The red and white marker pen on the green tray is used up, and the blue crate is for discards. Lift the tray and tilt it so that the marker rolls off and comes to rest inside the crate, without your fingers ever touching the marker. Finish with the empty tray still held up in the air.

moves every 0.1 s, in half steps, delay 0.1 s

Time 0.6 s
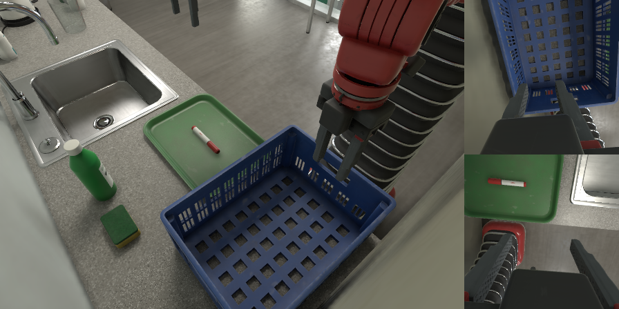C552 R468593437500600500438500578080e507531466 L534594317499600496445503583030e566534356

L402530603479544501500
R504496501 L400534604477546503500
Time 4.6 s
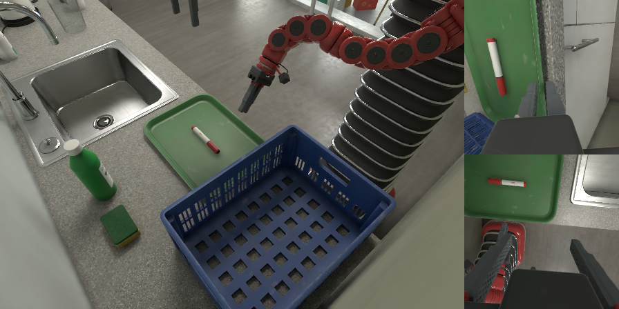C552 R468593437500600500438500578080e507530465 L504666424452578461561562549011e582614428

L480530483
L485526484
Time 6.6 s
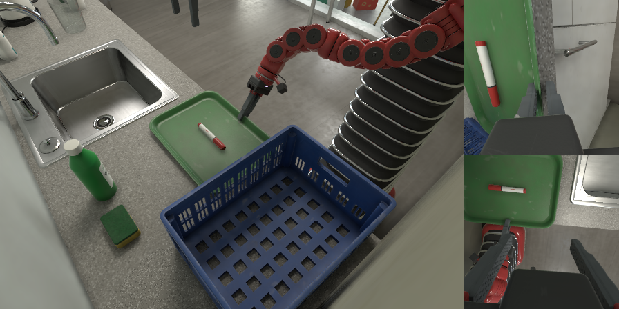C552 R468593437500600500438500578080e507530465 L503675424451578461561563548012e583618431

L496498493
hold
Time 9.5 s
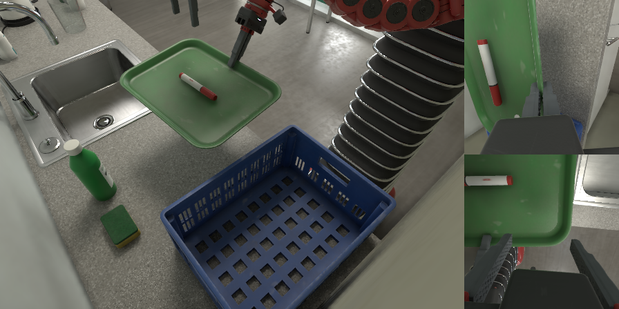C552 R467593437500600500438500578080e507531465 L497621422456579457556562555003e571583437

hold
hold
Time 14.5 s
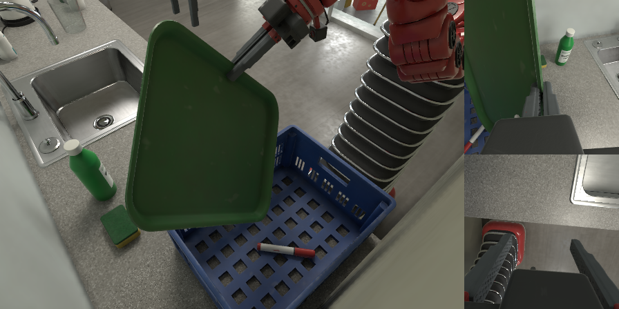C552 R467593437500600500438500578080e507531466 L496579357427564476458485589003e581569365

L500494523490504487500
L497494534486508483500
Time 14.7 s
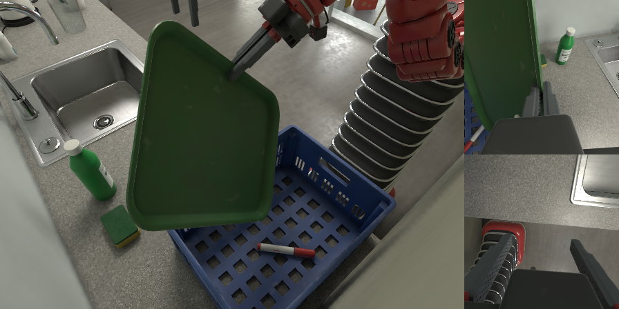C552 R467593437500600500438500578080e507531466 L496579357428565475457486589003e580568366

L495494547482510476500
L493492558478512472500
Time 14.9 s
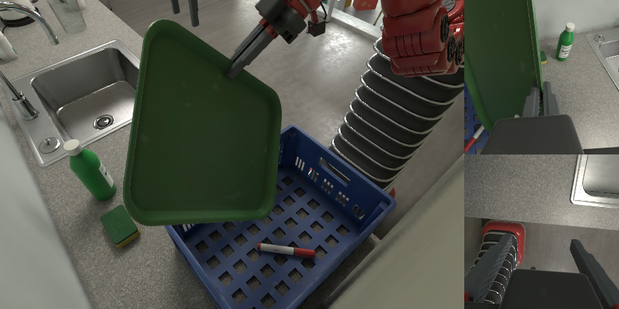C552 R467593437500600500438500578080e507531466 L495579359431568475458490590003e578567369

L491490565476512467500e438456634
L492492566475512466500e441454654
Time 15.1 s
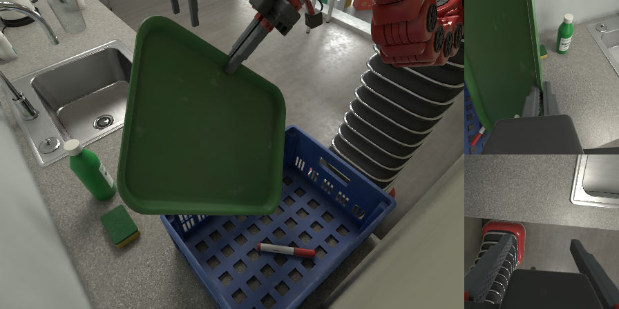C552 R467593437500600500438500578080e507531466 L495579363435572474460497592003e573564375

L497492565476512467500e449456654
L501494555476510473500e452462637
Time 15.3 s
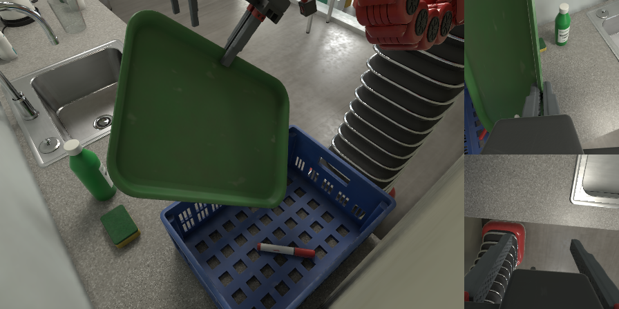C552 R467593437500600500438500578080e507531466 L493579368442577473464505593003e568560386

L504496544482508479500e463474604
L504496530486506486500e471482573
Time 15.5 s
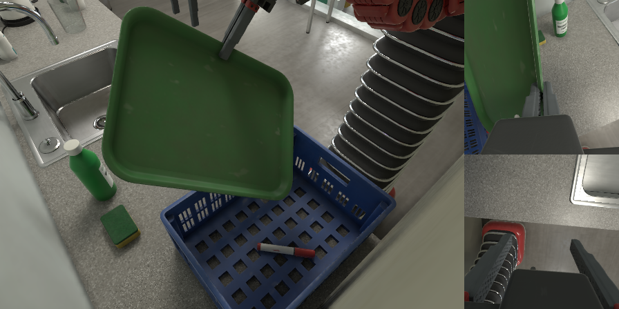C552 R467593437500600500438500578080e507531466 L493579373448580471467513594003e565556397

L504492516490504493500
L503492509
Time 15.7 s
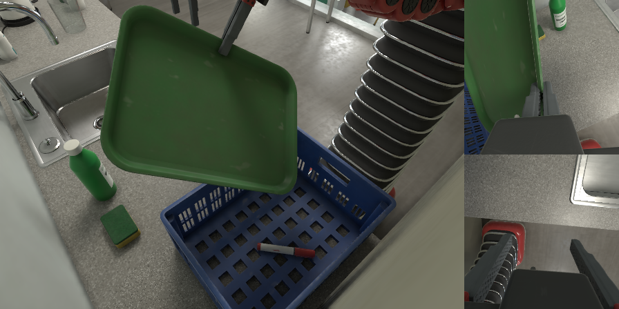C552 R467593437500600500438500578080e507531466 L493579376452582469470518594003e563554404

hold
hold
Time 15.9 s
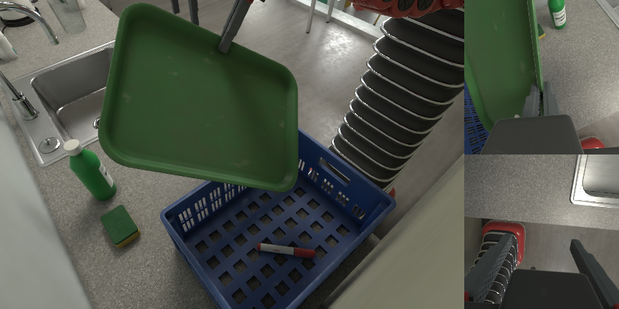C552 R467593437500600500438500578080e507531466 L492579377453582468471520594003e562554406

hold
hold
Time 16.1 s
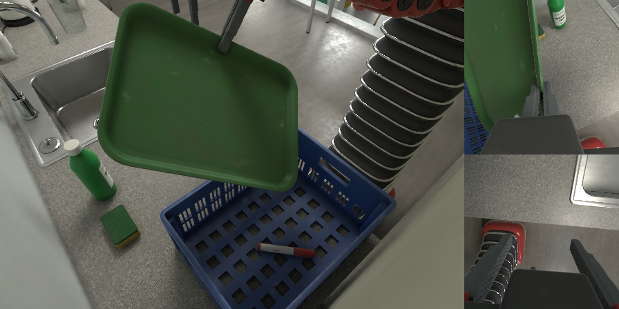C552 R467593437500600500438500578080e507531466 L492579377453582468471520594003e562554406

hold
hold
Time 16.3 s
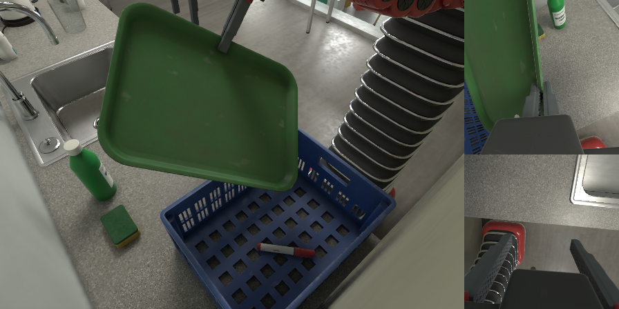C552 R467593437500600500438500578080e507531466 L492579377453582468471520594003e562554406

hold
hold
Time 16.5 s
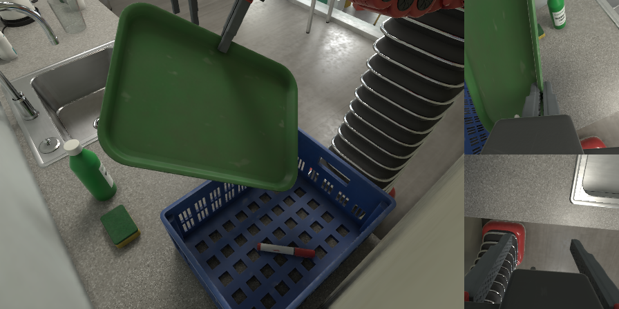C552 R467593437500600500438500578080e507531466 L492579377453582468471520594003e562554406

hold
hold
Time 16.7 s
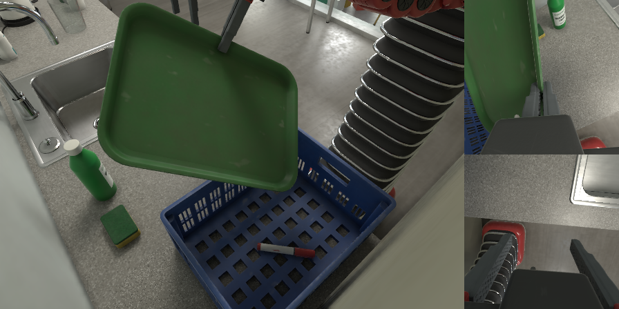C552 R467593437500600500438500578080e507531466 L492579377453582468471520594003e562554406

done
